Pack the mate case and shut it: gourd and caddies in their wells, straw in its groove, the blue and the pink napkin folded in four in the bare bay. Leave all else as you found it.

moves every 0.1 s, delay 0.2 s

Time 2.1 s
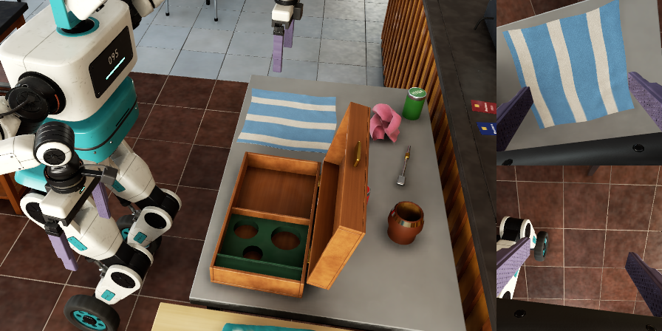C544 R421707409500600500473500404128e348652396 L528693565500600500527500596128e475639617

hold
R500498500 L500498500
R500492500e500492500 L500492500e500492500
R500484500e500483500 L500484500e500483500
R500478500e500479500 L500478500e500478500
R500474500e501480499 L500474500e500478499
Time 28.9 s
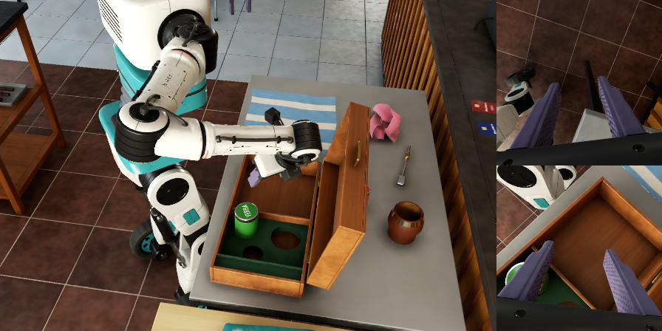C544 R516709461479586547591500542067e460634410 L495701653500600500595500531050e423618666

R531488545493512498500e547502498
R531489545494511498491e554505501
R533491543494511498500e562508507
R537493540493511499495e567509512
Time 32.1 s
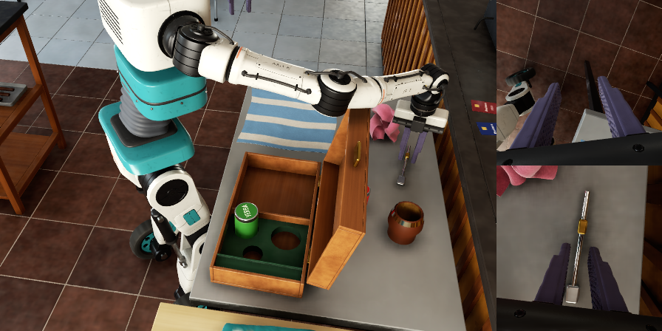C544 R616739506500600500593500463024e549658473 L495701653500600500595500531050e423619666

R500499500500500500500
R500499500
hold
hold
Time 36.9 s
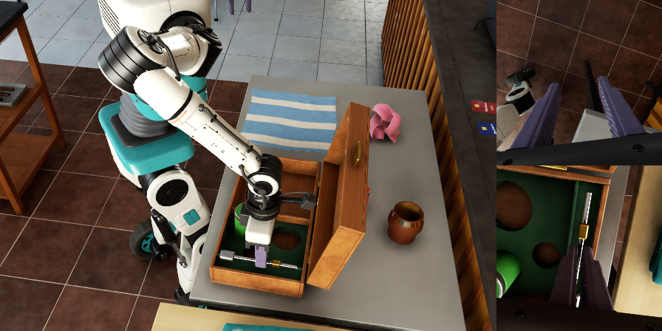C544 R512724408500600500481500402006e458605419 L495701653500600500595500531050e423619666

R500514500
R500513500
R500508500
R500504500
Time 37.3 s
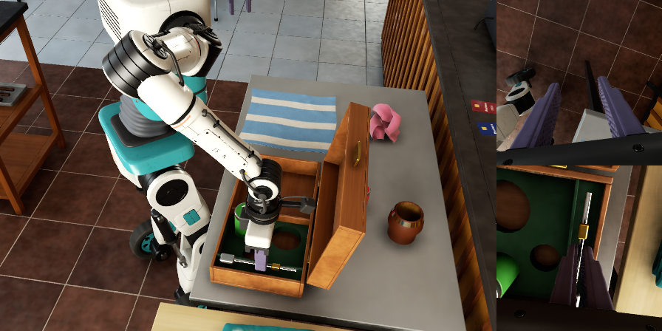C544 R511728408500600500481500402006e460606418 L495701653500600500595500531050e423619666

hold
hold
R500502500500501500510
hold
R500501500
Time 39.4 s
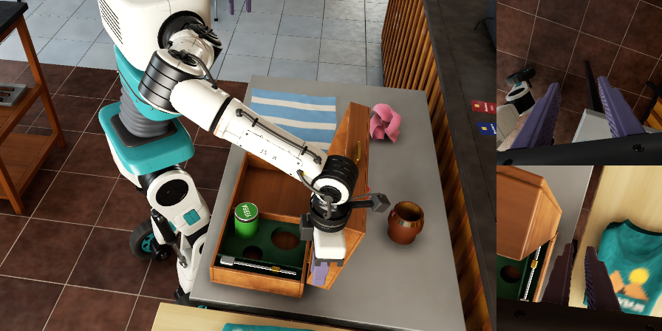C544 R540703384500600501499501400016e476613414 L495701653500600500595500531050e423619666

R551502494499490500540
R549505509499489499540
R544507522498489499540
R537507533498489500529
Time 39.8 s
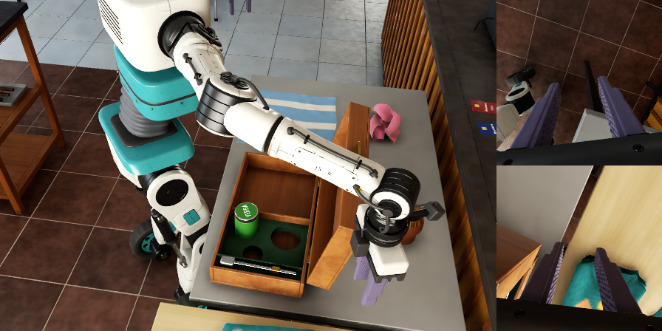C544 R561702377500600501514501401053e497624414 L495701653500600500595500531050e423619666

R530506541499490500524
R525506545500491499500
R521506547500492499503
R518506549500492500500
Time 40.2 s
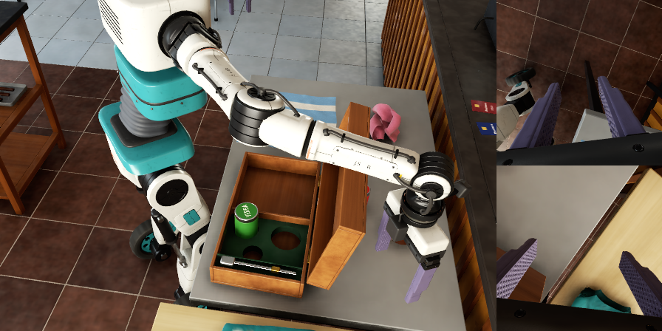C544 R578705391499600500530500405116e508631417 L495701653500600500595500531050e423619666

R517505549500492500500
R517505549500493500500
R518505549501493500500
R520505548501492500500
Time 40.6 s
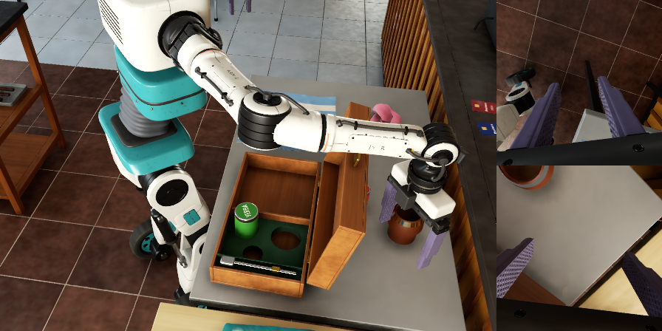C544 R586708413500600499542500409119e511634418 L495701653500600500595500531050e423619666

R522506546501493500500
R522506541500493500500
R519505533500493499500
R511502519
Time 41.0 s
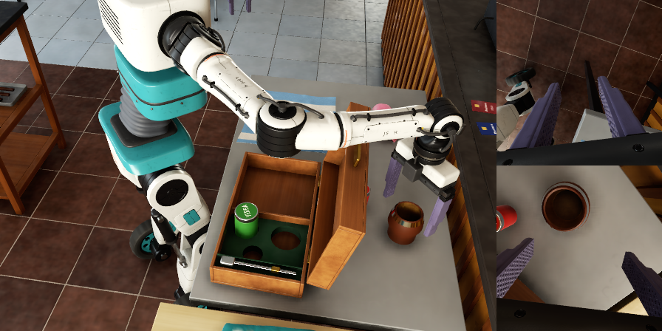C544 R594710434500600500551500414119e520643423 L495701653500600500595500531050e423619666

R504500506
R501500500500500500500
hold
hold
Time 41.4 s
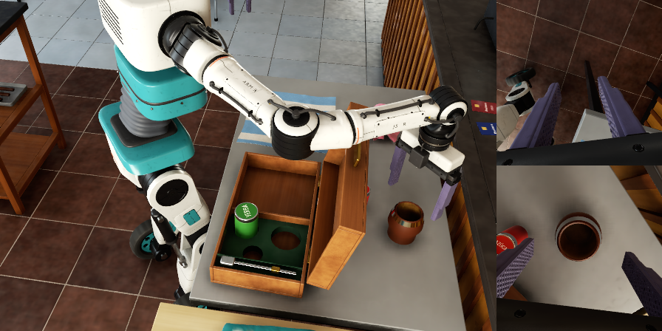C544 R599711443500600500556500417119e525648428 L495701653500600500595500531050e423619666

hold
Re500495499
hold
R500500500e500491498
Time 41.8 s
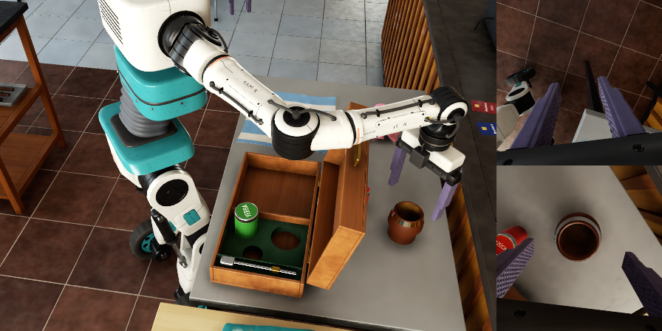C544 R599711443500600500557500418119e526648428 L495701653500600500595500531050e423619666

Re501492499
hold
Re500494499
hold
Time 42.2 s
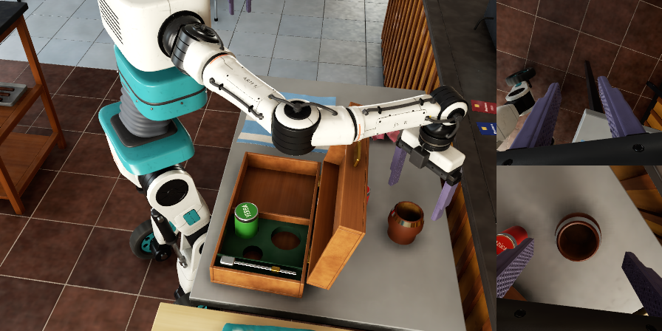C544 R599711443500600500557500418119e526645428 L495702653500600500595500531050e423619666

Re500492499 Le500499499
hold
Re500493500 Le500501500
hold
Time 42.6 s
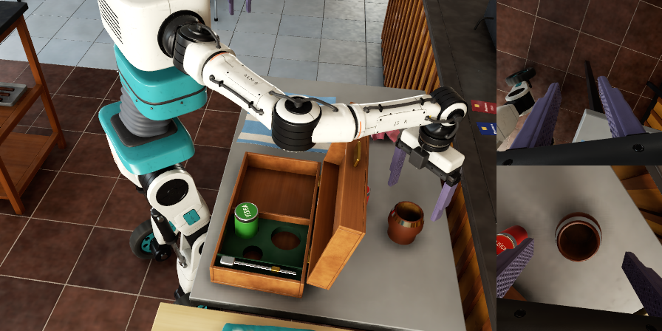C544 R599711443500600500557500418119e526643428 L495702653500600500595500531050e423618665

Re500494500 Le500500500
hold
Re500493500 Le499500500
hold
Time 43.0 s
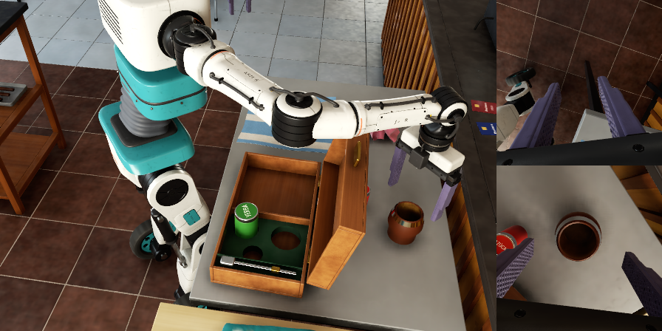C544 R599711443500600500557500417119e526640427 L495702653500600500595500531050e423618665

Re500493501 Le500500500
hold
R500500500e501492501 Le500500500
Re501493501
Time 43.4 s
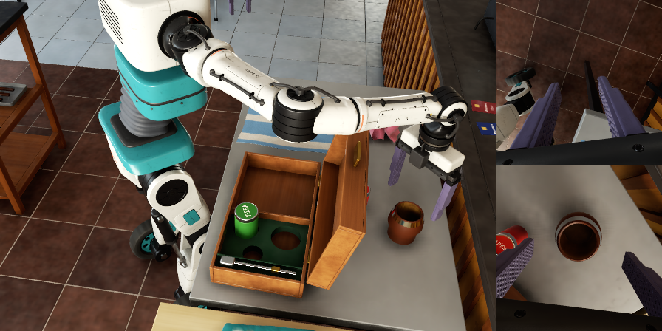C544 R599711443500600500557500418119e526638428 L495701653500600500595500531050e423618665

hold
hold
R500513500500500500496
R500526500500500500491
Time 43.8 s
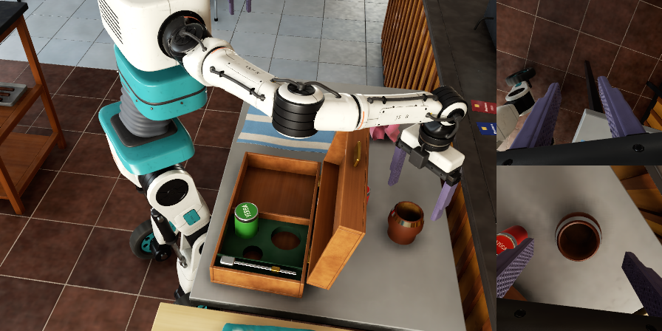C544 R599711443500600500557500418119e526635428 L495701653500600500595500531050e423618665

R500533500e504509502
R500533501500500500486e504510502
R499532500
R500529500501500499483
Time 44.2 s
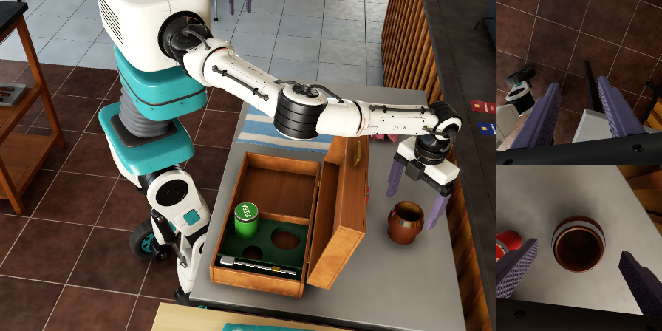C544 R599722443500600500557500418105e527637429 L495702653500600500595500531050e423618665

R500518500
R500505501500500500483
hold
R500500500
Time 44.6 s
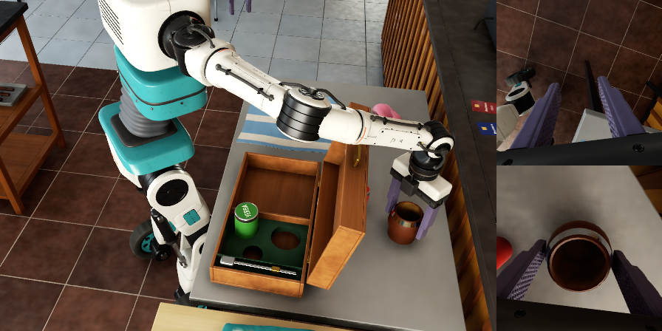C544 R599732443500600500557500418083e529640431 L495701653500600500595500531050e423618665

hold
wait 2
Re498505498 Le500500500
hold
Re497507497
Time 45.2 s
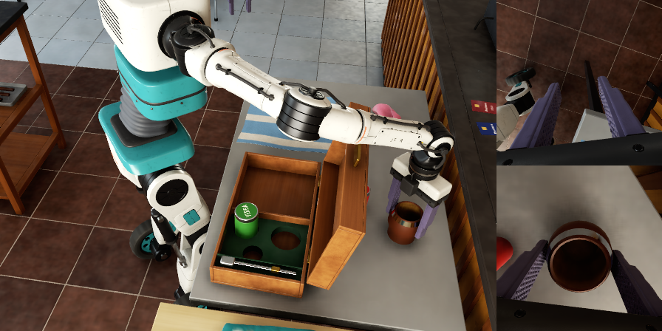C544 R599732443500600500557500418083e529640431 L495701653500600500595500531050e423618665

Re498509498 Le500500500
hold
Re497509498 Le500500500
hold
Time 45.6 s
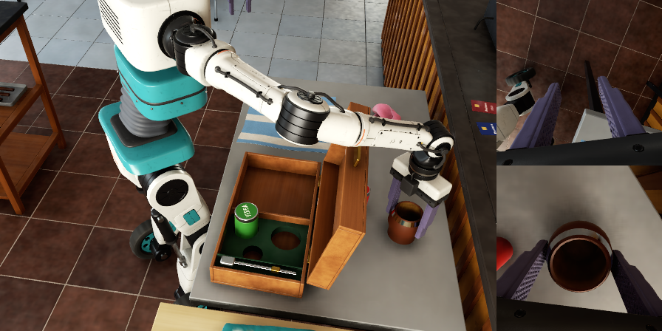C544 R599732444500600500557500418083e528643430 L495701653500600500595500531050e423618665

Re497506498
Re497507498
Re497509500
Re497513499
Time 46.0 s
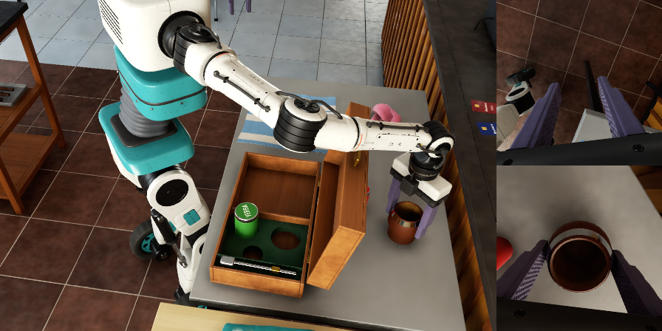C544 R599732443500600500557500418083e528645429 L495701653500600500595500531050e423618665

R500500499
Re498508500
hold
Re497509500
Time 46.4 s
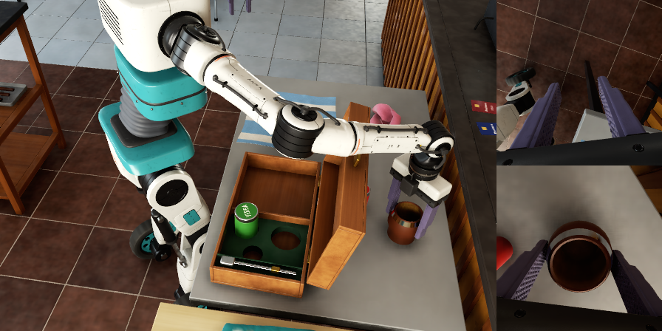C544 R599732443500600500557500418083e527649429 L495702653500600500595500531050e423618665

Re499511501
Re498511501
Re498511501
R500498500e498511501
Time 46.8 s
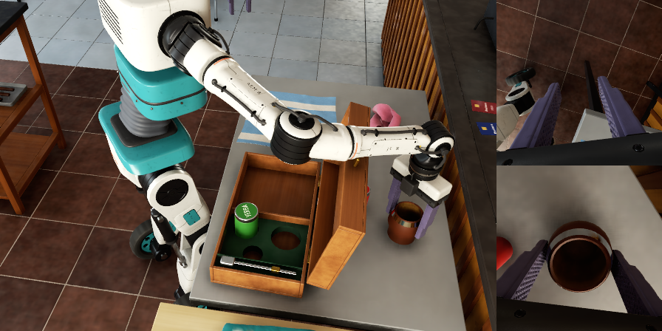C544 R599732443500600500557500418083e526653429 L495701653500600500595500531050e423618665

R500484499e498502499
R500468498
R499455493
R498451489
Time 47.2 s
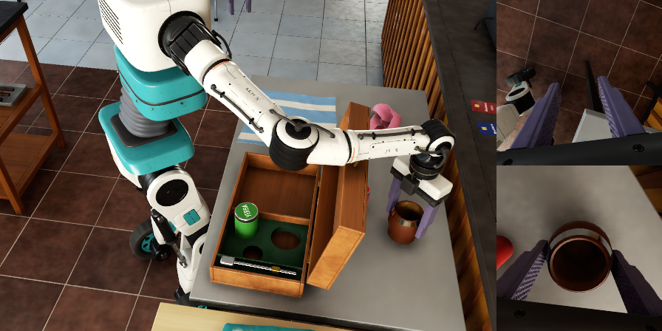C544 R599730443500600500557500418083e525656429 L495701653500600500595500531050e423618665

R497449486
R495449485
R491450485
R488451485
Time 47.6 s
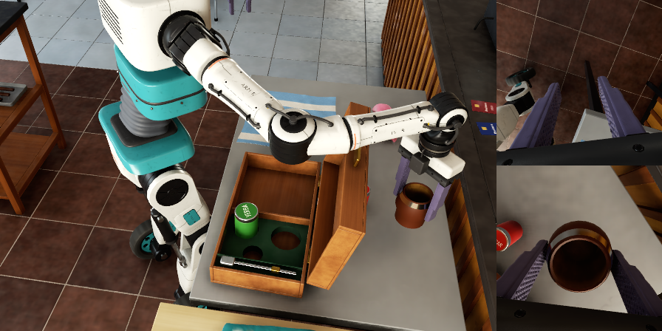C544 R598709439500600500557500418083e524650427 L495701653500600500595500531050e423618665

R484453486
R480455486
R480463489
R481473492
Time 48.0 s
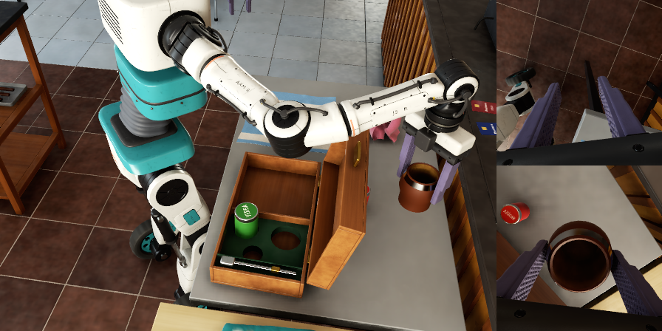C544 R593688432500600500556500417083e522644425 L495701653500600500595500531050e423618665

R482478493
R480476492e480475490 Le500501500
R472470492e465456487
R462466493e453444488
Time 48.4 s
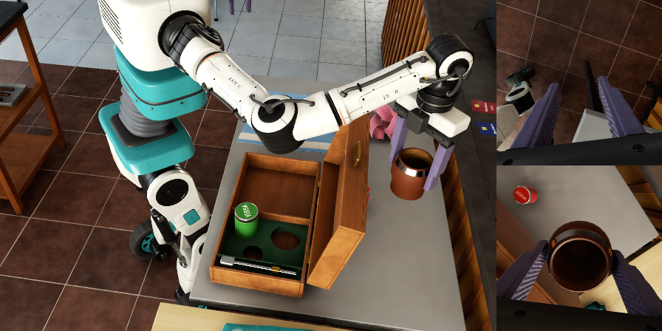C544 R585674428500600500557500418083e517638421 L495701653500600500595500531050e423618665

R455469495e447447493
R452479496e444455498
R449487498e443465501
R448497500e445482500
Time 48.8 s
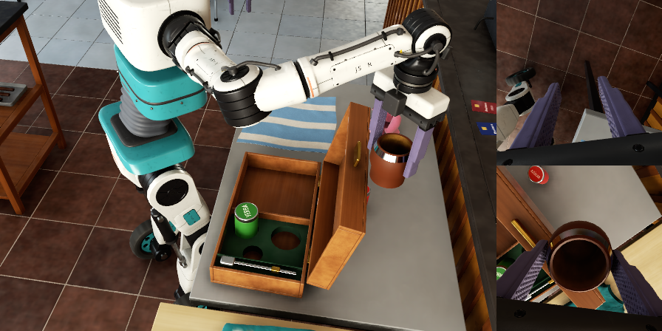C544 R570661424500600499557499418083e499617416 L495702653500600500595500531050e423618665

R449509503e448497499
R453521506e453510497
R460531508e460516497
R467539509
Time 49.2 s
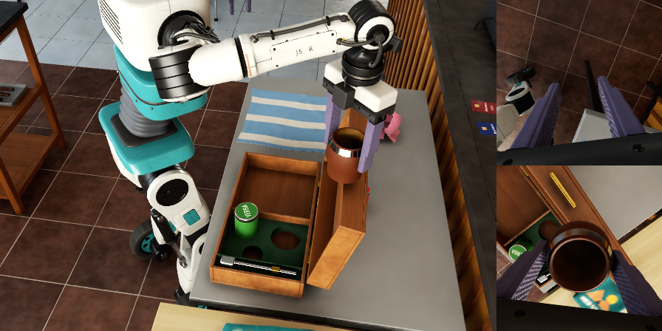C544 R548660424501600500557499418083e474608416 L495702653500600500595500531050e423618666

R474544510
R480547510
R485548510
R489549509
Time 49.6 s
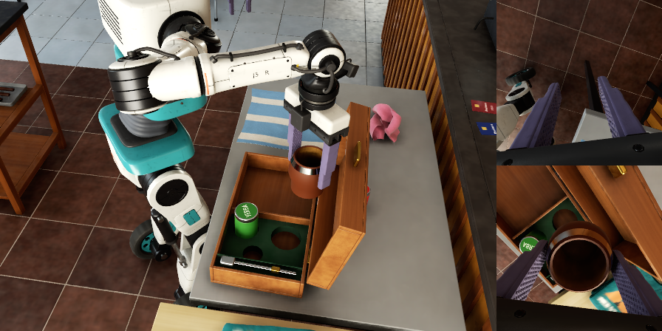C544 R533676428500600500556500417083e459614415 L495701653500600500595500531050e423618665

R493550509
R495550508
R496548507
R497544506
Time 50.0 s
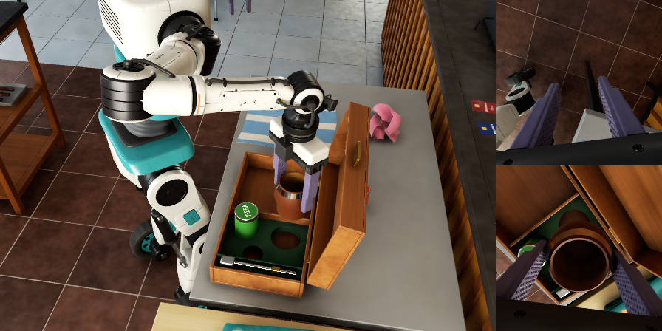C544 R528698432500600500556500417083e456617415 L495701653500600500595500531050e423618665

R499537503
R500527501
R500513500
hold
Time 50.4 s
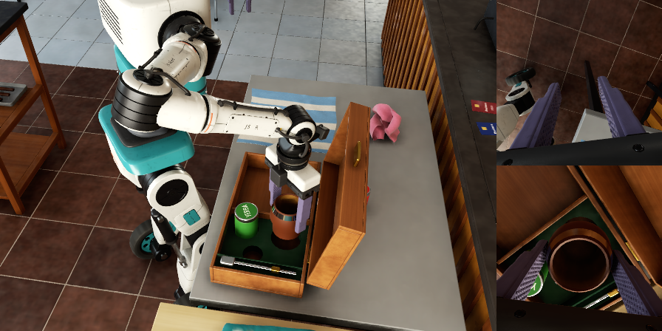C544 R526718434500600500557500418083e461620413 L495701653500600500595500531050e423618665

hold
hold
R500507500
R500515500
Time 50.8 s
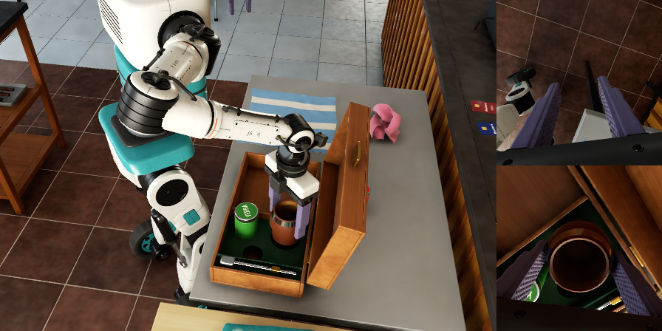C544 R526722434500600500557500418083e463620412 L495701653500600500595500531050e423618665

R500519500
R500519500
R500511500
R500503500
